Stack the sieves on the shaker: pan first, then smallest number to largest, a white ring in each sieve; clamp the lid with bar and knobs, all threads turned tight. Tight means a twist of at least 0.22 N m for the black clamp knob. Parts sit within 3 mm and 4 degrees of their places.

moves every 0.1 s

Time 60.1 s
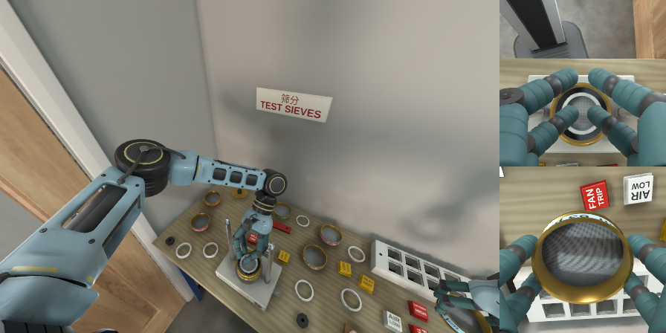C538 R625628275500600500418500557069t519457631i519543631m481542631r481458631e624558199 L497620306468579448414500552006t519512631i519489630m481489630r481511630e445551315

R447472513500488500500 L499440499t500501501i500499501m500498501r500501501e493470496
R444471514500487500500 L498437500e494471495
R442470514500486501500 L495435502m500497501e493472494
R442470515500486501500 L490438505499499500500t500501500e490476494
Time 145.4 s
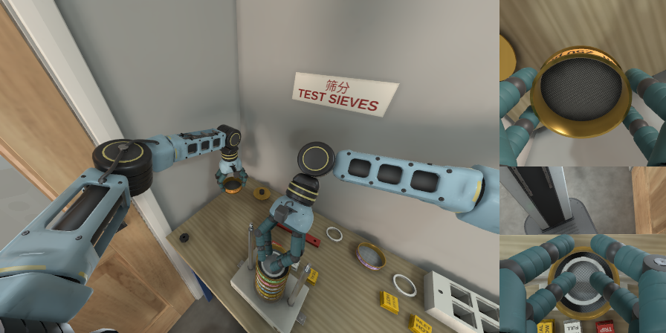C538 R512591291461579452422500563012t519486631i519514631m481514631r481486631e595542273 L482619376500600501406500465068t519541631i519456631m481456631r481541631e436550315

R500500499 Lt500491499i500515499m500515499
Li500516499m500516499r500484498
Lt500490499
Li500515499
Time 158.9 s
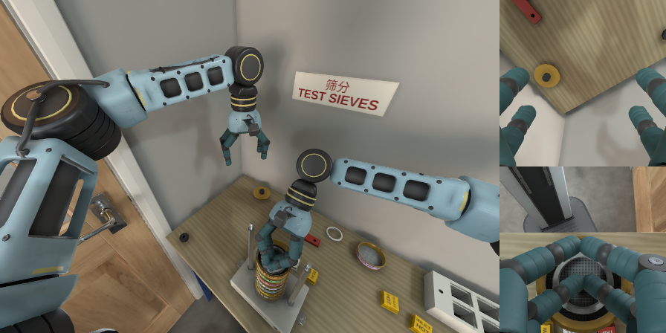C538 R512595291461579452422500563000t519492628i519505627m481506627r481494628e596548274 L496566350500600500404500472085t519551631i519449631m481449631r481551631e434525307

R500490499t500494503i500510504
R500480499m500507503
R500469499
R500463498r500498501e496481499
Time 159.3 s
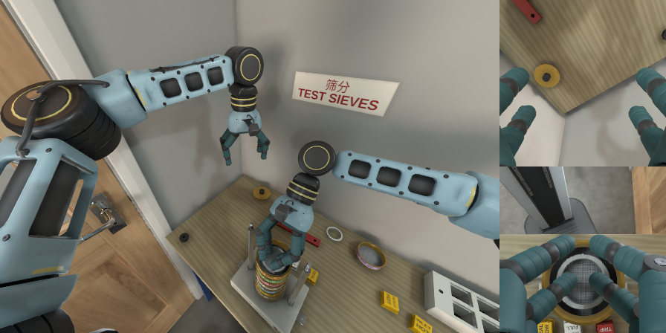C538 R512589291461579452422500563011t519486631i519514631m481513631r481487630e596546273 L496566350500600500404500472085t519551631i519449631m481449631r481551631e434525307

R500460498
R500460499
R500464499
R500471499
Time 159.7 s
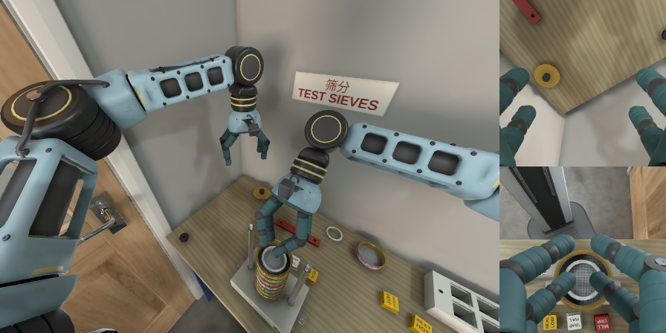C538 R512575291461579452422500563012t519486631i519514631m481514631r481486631e595539272 L496566350500600500404500472085t519551631i519449631m481449631r481551631e434525307

R500482499
hold
hold
hold
B500500499
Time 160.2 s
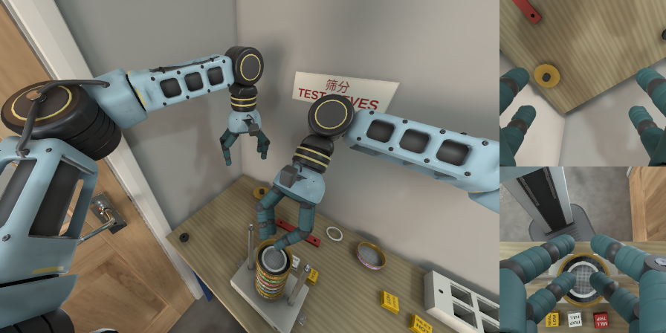C538 R512571291461579452422500563012t519486631i519514631m481514631r481486631e594538272 L496566350500600500404500472085t519551631i519449631m481449631r481551631e434525307

B500500491
B500500477
B500500461
B500500448
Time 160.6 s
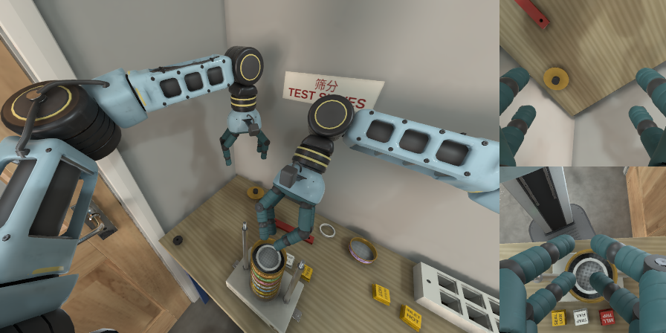C538 R512571291462579452422500562012t519486631i519514631m481514631r481486631e595538272 L496566350500600500404500472085t519551631i519449631m481449631r481551631e434525307

B500500438
B500500432
B500500431
B500501434
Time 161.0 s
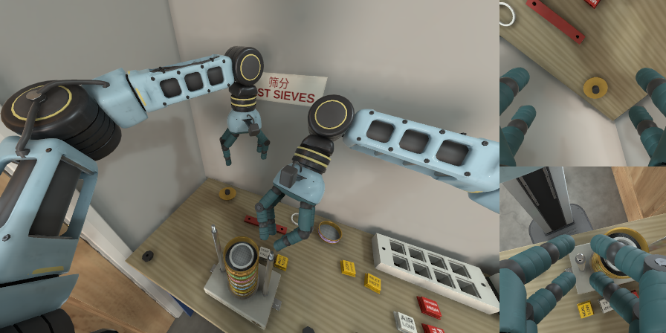C538 R512571291461579452422500563012t519486631i519514631m481514631r481486631e594538272 L496566350500600500404500472085t519551631i519449631m481449631r481551631e434525307

B500501441
B500500451
B500500465
B500500481
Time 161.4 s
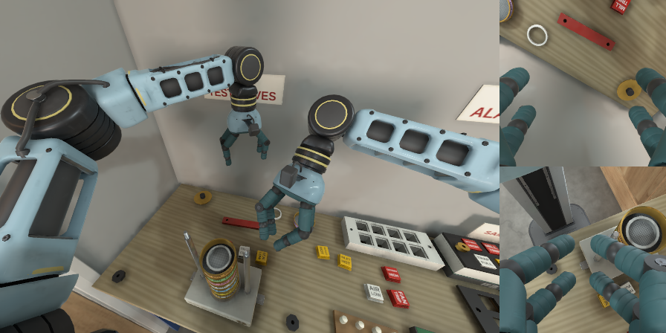C538 R512571291461579452422500563012t519486631i519514631m481514631r481486631e594538272 L496566350500600500404500472085t519551631i519449631m481449631r481551631e433525307

hold
hold
hold
hold
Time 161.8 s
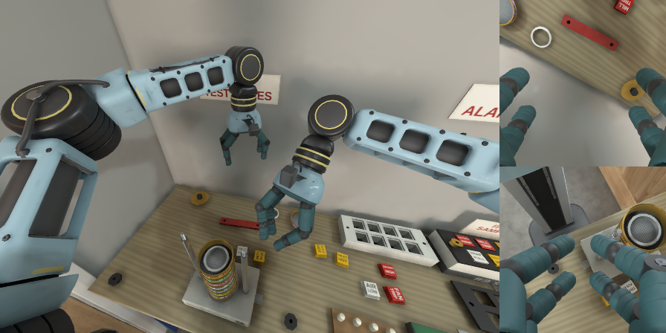C538 R512571291461579452422500563012t519486631i519514631m481514631r481486631e594538272 L496566350500600500404500472085t519551631i519449631m481449631r481551631e434525307

hold
R507507508502497499500t500494500i500506500m500506500r500494500 L492508503500496500500t499494500i500507500m500507500r500494500
R512516517504494497500t500482500i500518500m500518500r500482500 L482517508500492500500t499488500i500513500m500513500r500488500
R518525528506490496500t500471500i500529500m500529500r500471500 L471526514500486500500t500488500m500513500r500488500
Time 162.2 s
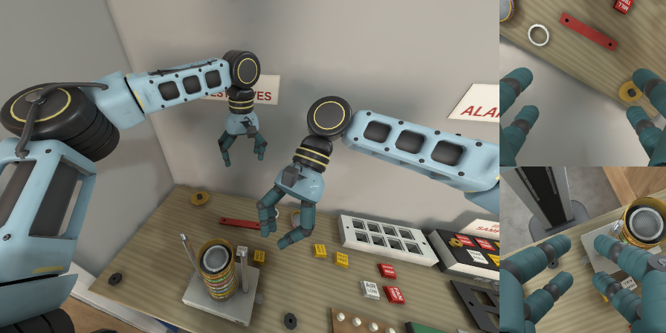C538 R514573294464580452420500560024t519480631i519520631m481519631r481480631e593539273 L493569351500600500405500468075t518545631i519454631m481454631r481546631e431526308

R522530534508487495500t500469500i500532500m500532500r500468500 L465531518500483500500t500488500i500512500m500512500r500488500
R525533538510484494500e485507510 L462534519500480500500t500488500i500512500m500512500r500488500
R527535539511482494500e483505510 L463535518500479500500t500499500i500502500m500502500r500498500
R527535538512482494500 L464534517500479500500t500495499i500508499m500509499r500492499
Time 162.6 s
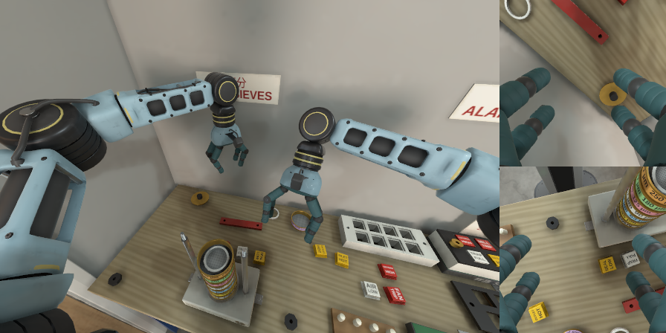C538 R523585307477587456410499544084t519450631i519549631m481549631r481451632e589542276 L481580358500600500415500447049t518532631i519467631m481467631r481534631e423532307

R527534537513482494500 L464533517501479500500t500499500i500502500m500501500r500498500e484512499
R527533537514482495500 L465532517501479501500t500494499i500507499m500507499r500492499
R527533536514482496500m500501500 L466531517501478501500t500497500i500503500m500502500r500497500
R527533536514482496500 L466531517500478500500t500496499i500506499m500507499r500494499
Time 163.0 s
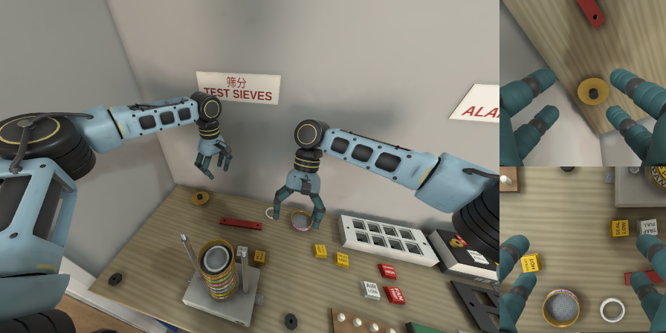C538 R532597321491593466403499524086t519449631i519551631m481551631r481449631e585545279 L468593365500600500432500426041t518529630i519471630m481471630r481529631e417536307

R526533536514481497500 L467532517500478500500t500501501i500500501m500500501r500500501
R527534537514481498500 L466531517500479500500t500500501
R528534538514482499500 L466532516500479500500
R528536538514482500500e495514503 L466532516501479500500m500499500r500501500e498514503
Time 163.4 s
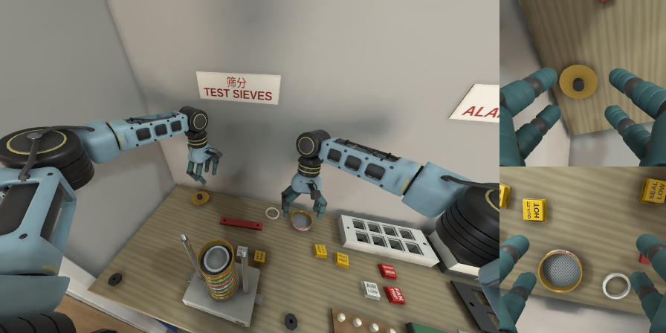C538 R542609335499598480400499501086t519449631i519551631m481551631r481449631e583550280 L456604371500600499455500411041t518529631i519471631m481472631r481529631e414542307

R527537537514482500500e495515503 L466533517501478501500e502512503
R524538530513484501500e497517502 L465533518501478501500e504515504
R518539522511487501500 L466535517501479500500
R511536513509490501500 L472536514501481500500
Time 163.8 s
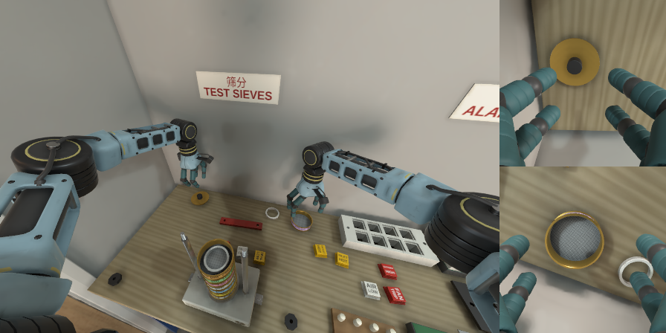C538 R550623347500600494402499481086t519449631i519551631m481551631r481449631e582556281 L443617378500600499480500402041t518528631i519471631m481472631r481529631e414547308

R506531506507492501500 L479537510501484500500
R503520501 L488535505501487501500
L495530501501490501500
R501502498501499500500 L499518499
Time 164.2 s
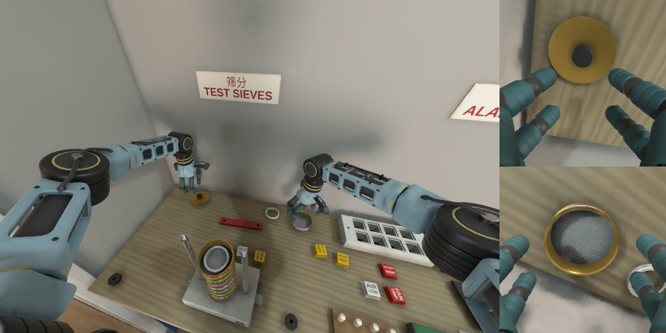C538 R552631349500600499403500474086t519449631i519551631m481551631r481449631e583560280 L437630381500600500498500400041t518528631i519471631m481472631r481529631e417554309

hold
L500501498500499500500
L501499498
hold
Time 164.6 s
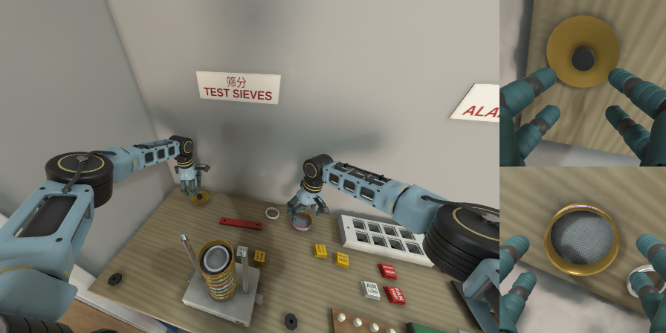C538 R552631349500600500404500473086t519449631i519551631m481551631r481449631e583560280 L437632381500600500501500400041t518528631i519471631m481472631r481529631e417555310

R500501499
R500509499
R501518499
R501522499
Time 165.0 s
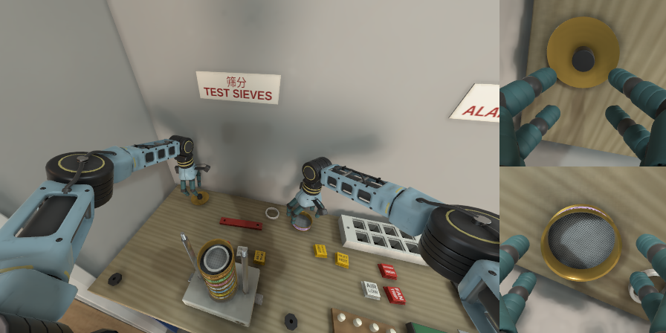C538 R552636349500600500404500473086t519449631i519551631m481551631r481449631e582562281 L437632381500600500501500400041t518528631i519471631m481472631r481529631e417555310

R501522499
R501518499
R501514498
R501508498
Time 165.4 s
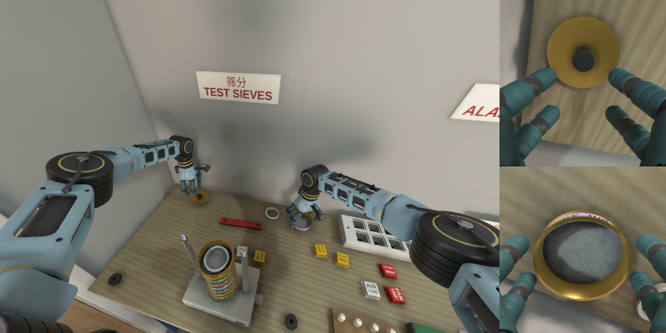C538 R552642349500600500404500473086t519449631i519551631m481551631r481449631e580566281 L437632381500600500501500400041t518528631i519471631m481472631r481529631e417555310

hold
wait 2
Rt500505500i500494500m500494500r500505500
Rt500501500i500497500m500498500r500501500
Rt500505501i500491501m500492501r500508501
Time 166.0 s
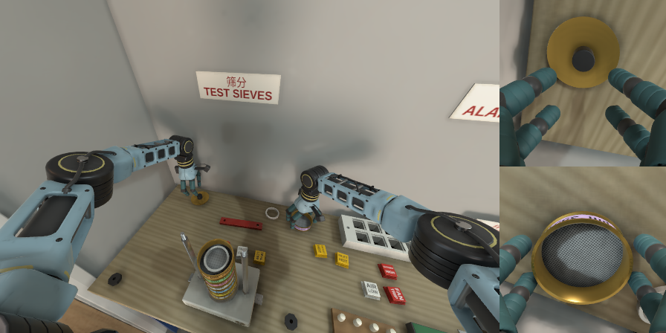C538 R552643349500600500404500473081t519452631i519548631m481548631r481451631e580566281 L437632381500600500501500400041t518528631i519471631m481472631r481529631e417555310

Rt500504500i500495500m500495500r500504500
Ri500495500
Rt500503499i500496499m500497499r500502499
Rt500504500i500501500m500496500r500503500
Rt500499500i500501500m500497500r500504500
Rt500502500i500495500m500496500
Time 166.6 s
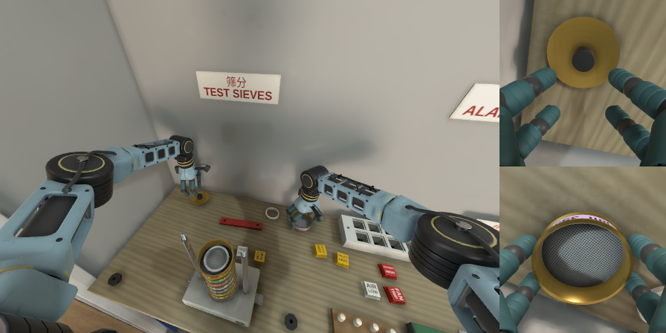C538 R552643349500600500404500474073t519455631i519544631m481543631r481456631e580566281 L437632381500600500501500400041t518528631i519471631m481472631r481529631e417555310

Rt500507500i500487500m500489500r500510500
Rt500512500i500481499m500482499r500516499
Rt500512499i500482498m500482498r500518498
R500497498
R500485498
R500471498r500517499e504483501
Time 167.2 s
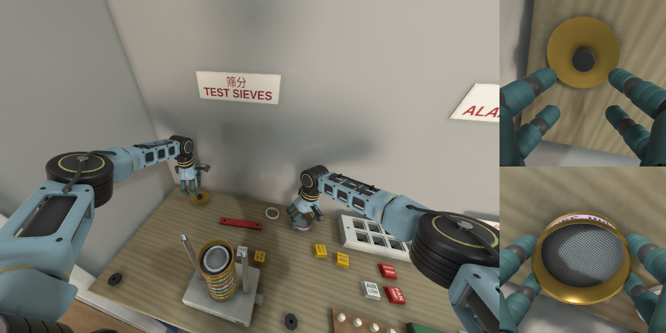C538 R552641349500600500404500473068t519457631i519541631m481541631r481457631e581565281 L437632381500600500501500400041t518528631i519471631m481472631r481529631e417555310

R498456497500499500500
R495447494500497500500
R487444487500495500500r500516499 L500499498
R479444481500494500500
